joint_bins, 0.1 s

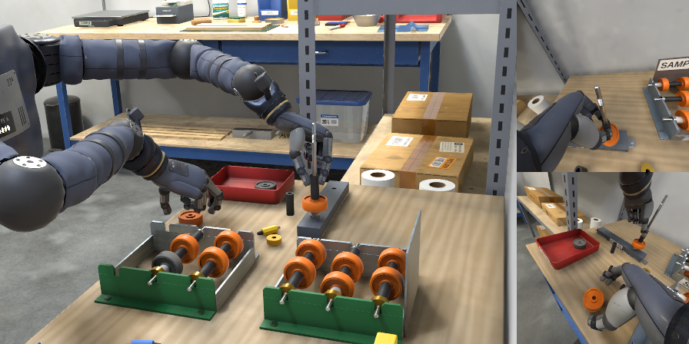R joints 77 29 -94 121 39 -59 94, 435 64 41, -13 39 -91, 95 31 0, 70, tips 15 4 124, 24 89 126, 6 89 125, -10 40 66, -22 39 60. L joints 84 33 -87 88 52 -54 88, 682 72 104, 13 -44 -89, -97 -23 -2, 5, tips 15 -31 124, 16 -56 126, 6 -45 63, -10 -43 56, -22 -42 51. Torso joints 624. Base. Camera 805 -1070 523, -19 92 -33, 98 18 -4

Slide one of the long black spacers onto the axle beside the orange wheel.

124 127 127 126 123 129 129 163 128 129 128 128 126 128 128 127 128 128 128 128 128 128 128 128 128 128 128 128 128 128 16 128 130 128 128 126 128 128 128 128 128 128 128 128 128 128 128 128 128 128
